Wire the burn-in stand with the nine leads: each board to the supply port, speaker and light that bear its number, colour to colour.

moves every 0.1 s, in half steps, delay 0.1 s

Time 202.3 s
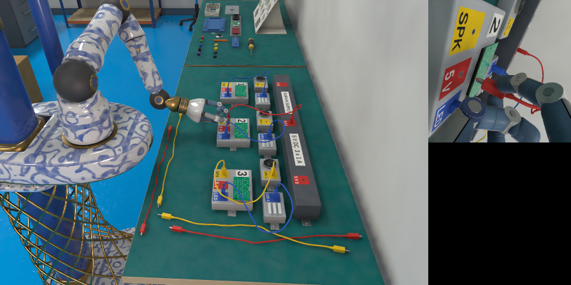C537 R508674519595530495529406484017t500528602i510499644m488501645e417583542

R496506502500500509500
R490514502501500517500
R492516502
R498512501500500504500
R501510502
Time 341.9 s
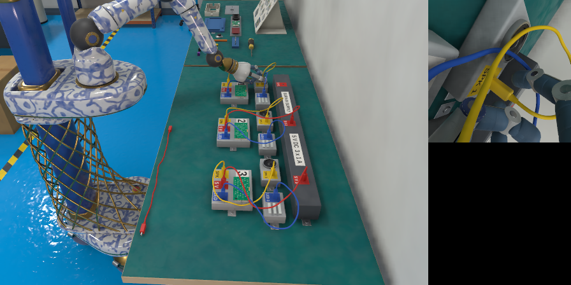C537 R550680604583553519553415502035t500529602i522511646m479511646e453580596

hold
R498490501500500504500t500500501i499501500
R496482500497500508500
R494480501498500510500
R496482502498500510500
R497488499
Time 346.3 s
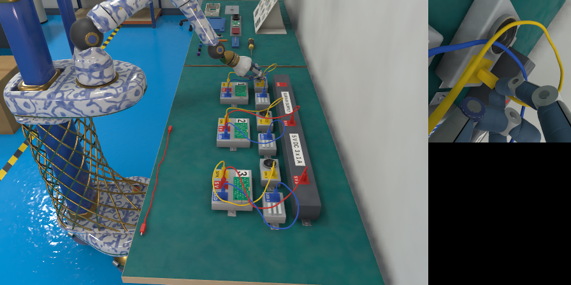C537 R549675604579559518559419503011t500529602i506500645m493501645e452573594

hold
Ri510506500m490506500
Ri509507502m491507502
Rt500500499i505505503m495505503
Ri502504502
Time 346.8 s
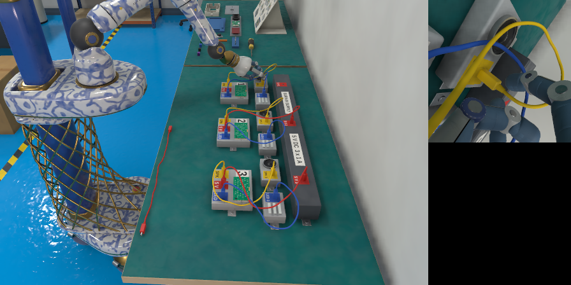C537 R549676604579559518559420503029t500529603i518507644m482508644e452573593

Rm500501501
hold
hold
R490492498
R479480497
R461462492e471456505
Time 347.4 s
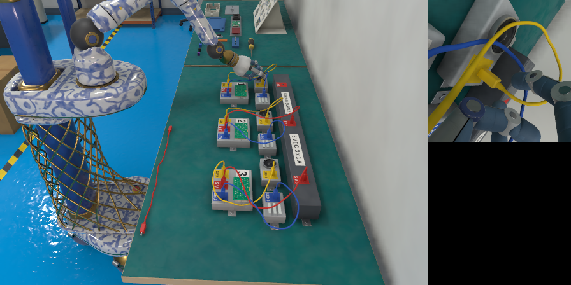C537 R547674604579559518559420503034t500529602i520511646m479511646e450571594

R447444487e461436501
R447420485e450420488
R454402486e442410475
R465392486503504505500e436408459
R474390483502506510500
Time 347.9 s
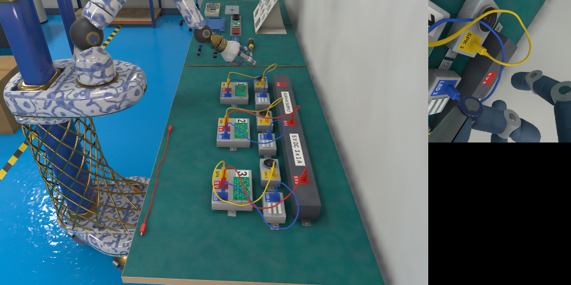C537 R535654600579559518559420503034t500529602i520511646m480511646e440554591

R460414462503510516500
R440446438506516522500
R428474423508522525500
R425496421508526527500
R426512422508530527500
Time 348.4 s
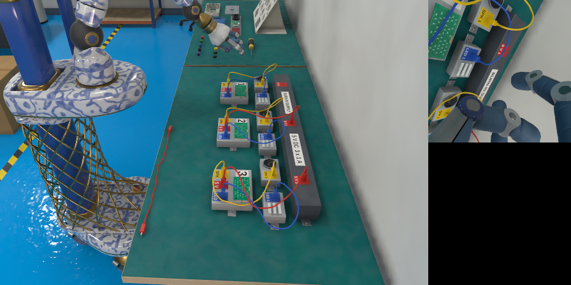C537 R518639583568573510573433487034t500529602i520511646m480511646e422533571

R427520424511534528500
R430522427515536528500
R433524428517540527500
R434526430522542527500
R435528433525542526500
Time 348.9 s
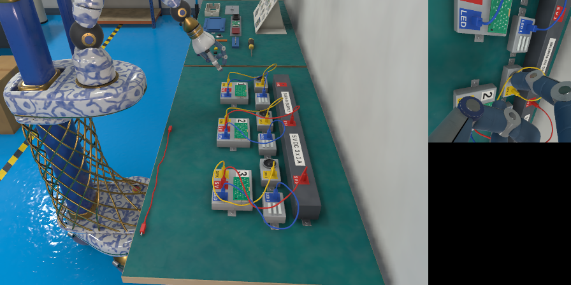C537 R499646563550587502576457452033t500528602i520511646m480511646e417528558

R440526433529542524500
R441526437532542525500
R444526438534540526500
R444526438536540525500
R446526437536538525500
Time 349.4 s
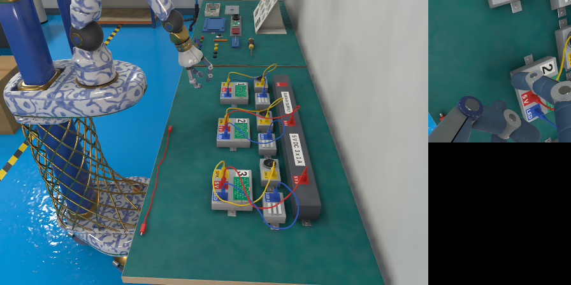C537 R483653546532594513557493418034t500529602i520511646m480511646e415528537

R447528439538536524500
R447530439539534526500
R446532437540534528500
R444534438538530529500
R443540436536528529500
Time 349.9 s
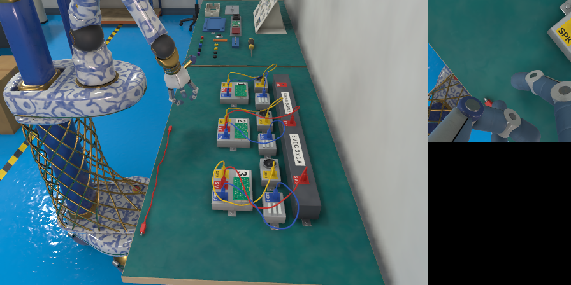C537 R467661530517590540525535410034t500529602i520511646m480511646e416536515

R441548437536526529500
R443556441534522530500
R452562454528516527500
R464564471518512520500e516570435
R481550492510506511500
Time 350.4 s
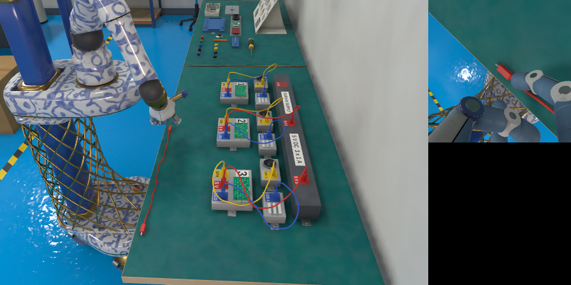C537 R454676517505578562496562422034t500529602i520511646m480511646e420554494

R494532505
R500516509
R502504504
hold
hold
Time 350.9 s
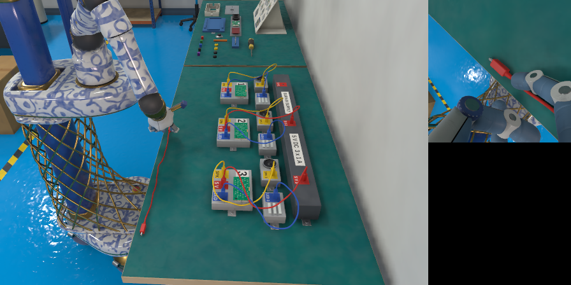C537 R453681518504577563495563423034t500529602i520511646m480511646e422558491

R502506513
R505512524
R505514529498498501500
R506516526
R504518522500498500500
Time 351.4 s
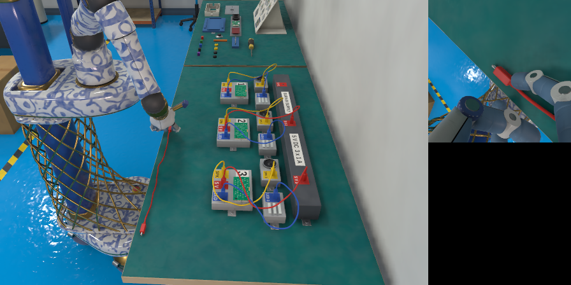C537 R454684523504578562496562422034t500529602i520511646m480511646e423558492

R502520519
R502522510
R502520504
R500512500
Rt500500501i501503502m501503502
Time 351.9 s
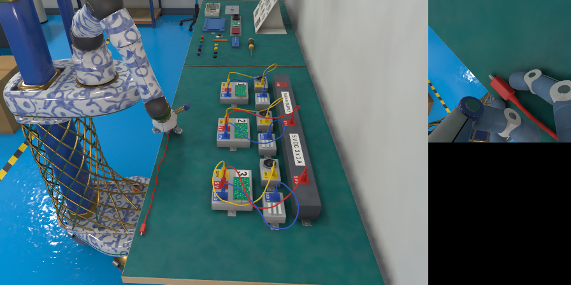C537 R454689525503578563496563422031t500529602i520508645m480508645e426563490

Ri501507503m501507503
Ri501510505m501510504
Ri487500501m513500501
Ri484498498m517498497
Ri481498495m517498495
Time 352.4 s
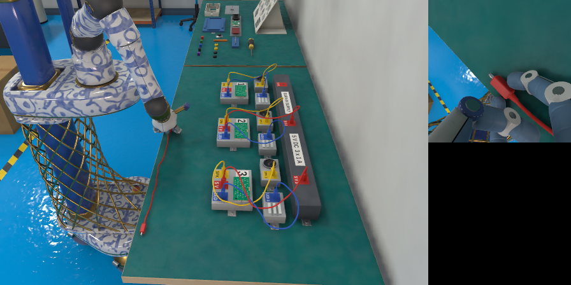C537 R454689526503578563496563422021t500528603i512506647m488506647e426563490

Ri478496489m513500495
Ri477496487
hold
hold
hold
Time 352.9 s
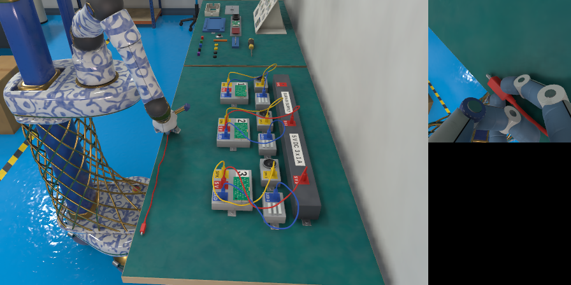C537 R454689526503578563496563422019t500528603i510504646m488504646e426563490

hold
hold
Ri484492489m517493489
Rm518493489
hold
Ri484497491m517497491
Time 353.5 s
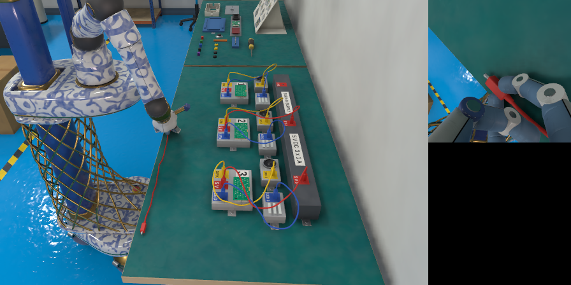C537 R454689526503578563496563422018t500529603i510500644m488501645e427563490

Ri484498491
Rt500500499i484497491m516497491
Ri484497490
hold
hold
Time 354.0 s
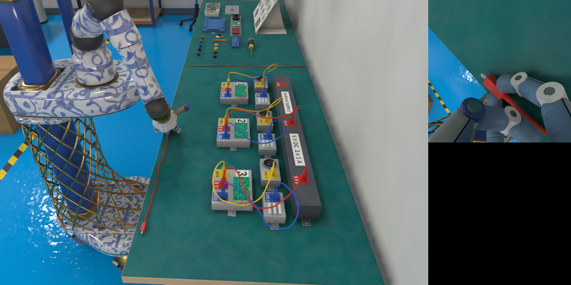C537 R454689526503578563496563422018t500529602i510499643m488500644e427563490

hold
hold
R500486500
R500470500
R505448506498496496500
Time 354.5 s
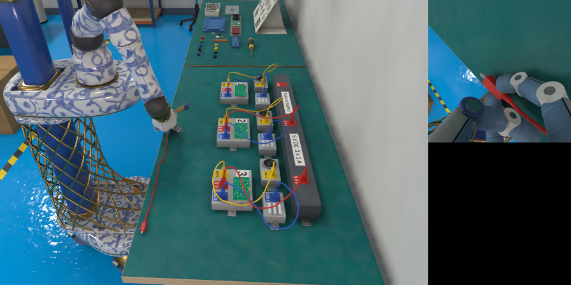C537 R454687526503578563496563422018t500529602i510499643m488499644e426562490

R514426516498492490500
R526416532495484480500
R539416546493474472500
R548428555490468465500
R552446559488466461500
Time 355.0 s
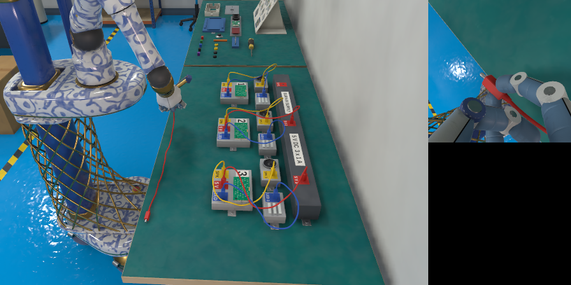C537 R461667534507580559519557420018t500529602i510499643m488499644e420546502

R552462564487466459500
R552474564485466459500
R551484562482464458500
R550490558479464457500
R549494557477466456500
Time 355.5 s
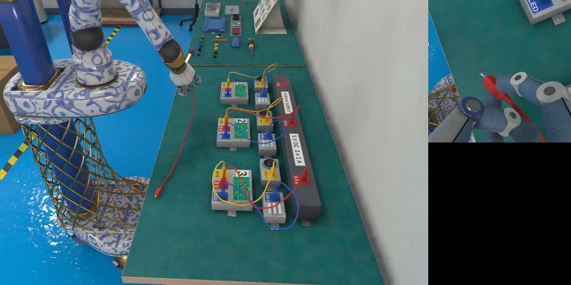C537 R477659552522584550566525429018t500529602i510499643m488499644e418539510

R545496554476468454500
R544500552473468453500
R544502550471470454500
R544502552470470455500
R542502551470472455500
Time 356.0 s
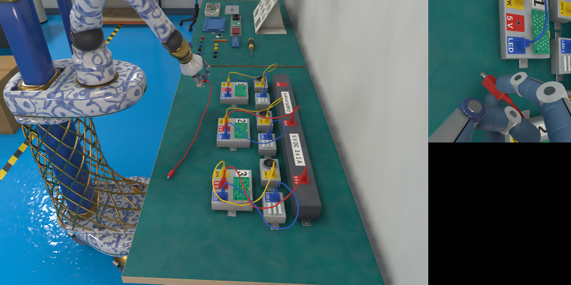C537 R488659565542582539584481449018t500529602i510498643m488499644e422543508

R542504551468474455500e557522526
R542506551465476455500e566520546
R546508556463478455500e574526558
R546512556462480456500
R549520557461482459500
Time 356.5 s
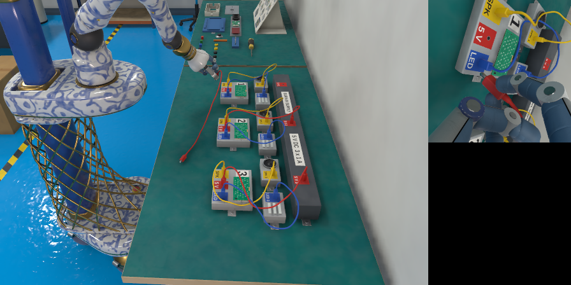C537 R502660581568568526573432487018t500529602i510498643m488499644e442550521

R547530557461484461500
R540546547466488465500
R529556533472492473500
R514550516482496484500e546566536
R502536504
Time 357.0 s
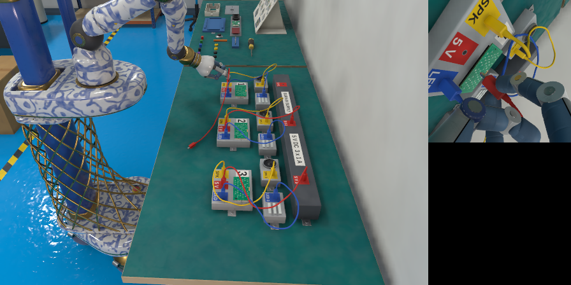C537 R512670592583553517551415515018t500529602i510498643m488499644e460567539

R497520499
hold
hold
hold
hold
R499508503
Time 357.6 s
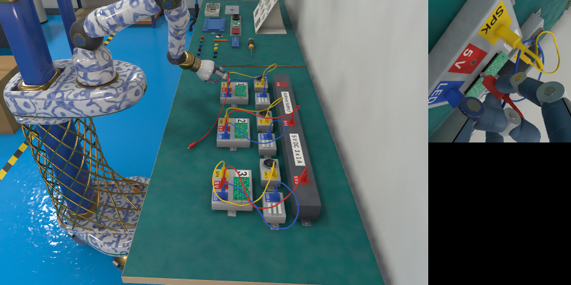C537 R511673592583553517551415515018t500528602i510498643m488499644e462570539

R496516506499500498500
R498518505
R499514503
R500510500
R500510500
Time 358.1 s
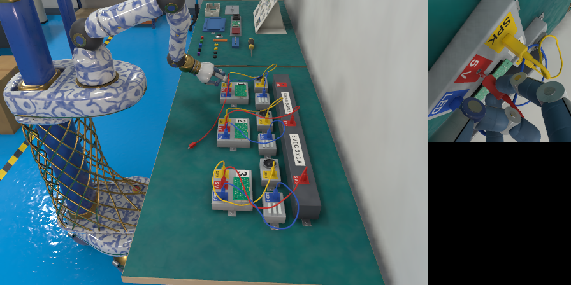C537 R511676593583553517550415515018t500529602i510498643m488499644e464574541

R500512500
R497516499
hold
hold
R502506499
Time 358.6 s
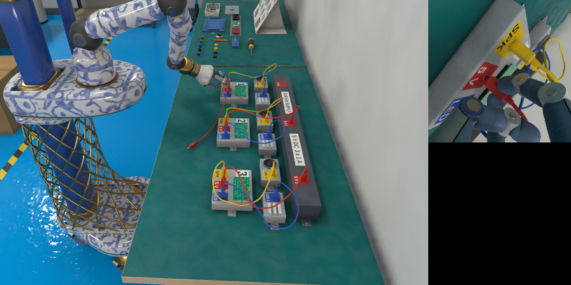C537 R511679593584552517550415515018t500528602i510501643m488501644e465576541

hold
Rt500500499i502502498m498502498
Ri509505499m491505499
Ri510505498m490505498
Rt500500501i510505498m490505498
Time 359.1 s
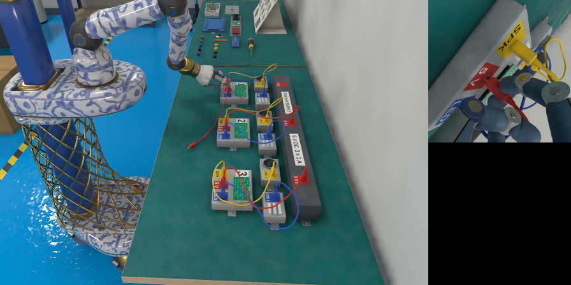C537 R511679593583553517550415515024t500528601i514504642m483504643e465577541

Ri508506502m494506502
Ri503505505m499505504
Ri498503504m502504504
Ri497501503
R500500500m502501501
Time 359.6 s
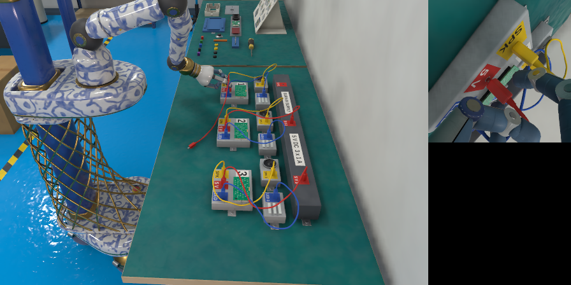C537 R511679593583553517550415515035t500529602i521511645m479511645e465577541

hold
hold
R499490498500500504500
R498482496499500507500
R496478497498500510500
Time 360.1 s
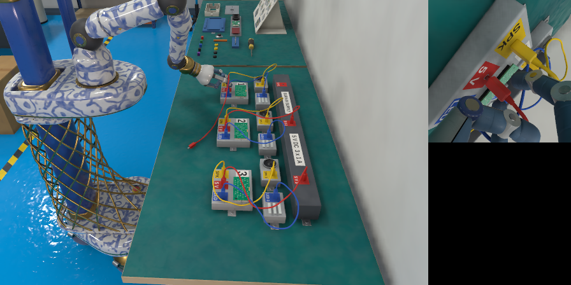C537 R511678593582555517553416516033t500528602i520511646m480511646e464574541

R496480497498500510500
hold
R500496500
hold
hold
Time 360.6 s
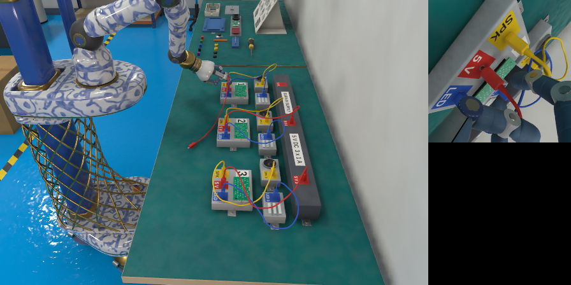C537 R510675592580558516556419516033t500529602i520511646m480511646e461569540

hold
Ri490495501m510495501
Ri486493497m514492497
Ri484492495m515491495
Ri486492493m514492493
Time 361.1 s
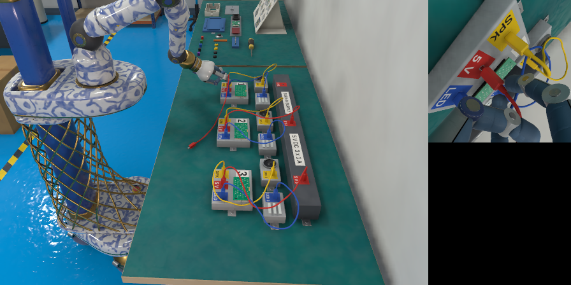C537 R510675592580558516556419516017t500529602i510505645m491505645e461569540

Ri484491491m515492491
Ri483492490m517492490
Rm517494490
Ri483495491m517496491
Rt500500499i483496491
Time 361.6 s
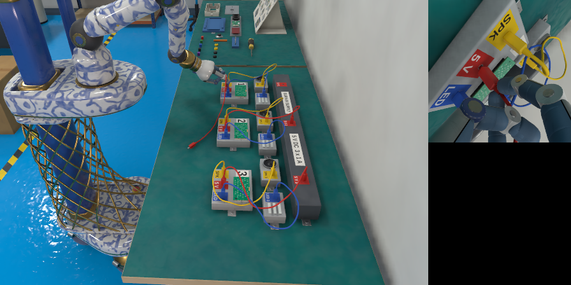C537 R510675592580558516556419516014t500528602i508501644m492501644e461568540

hold
hold
R500508500
R502512499
R503514501
R505514502499500503500
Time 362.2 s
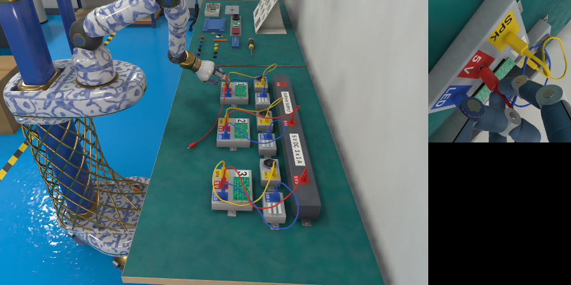C537 R510675592580558516556418516014t500529601i508503644m492502644e462569541

R507516501
R507518501
R503524501
R499528498
R496522497
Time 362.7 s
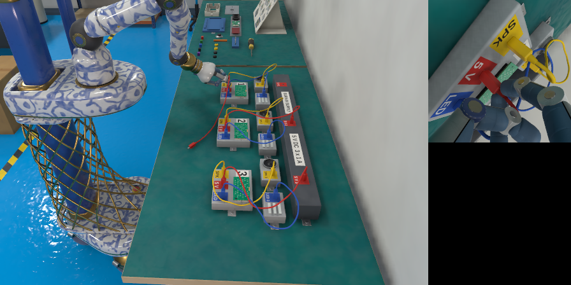C537 R511678593580558516556418516017t500528601i508507645m491506645e463572541

hold
Rt500500501
R502516499
R502514499
R504508500e502506495
R506500499
R504496500
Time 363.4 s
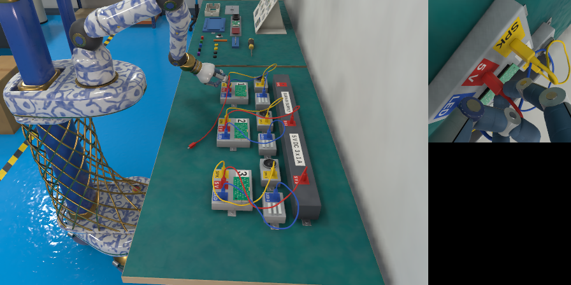C537 R511677593580558516556419516017t500528602i508507645m491506645e463571540

R502496499
R500498500
hold
hold
Ri500501498m500502498
Ri509506499m491506499
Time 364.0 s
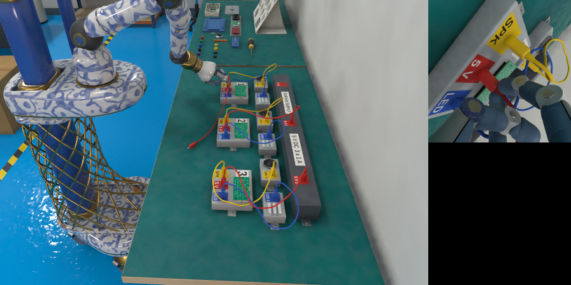C537 R512676593579559516556419517014t500529602i508502645m491502645e462570541

Ri509506499m491506499
Ri510505498m490505498
Ri509506501m491506501
Ri505504503m496504503
Ri501502503
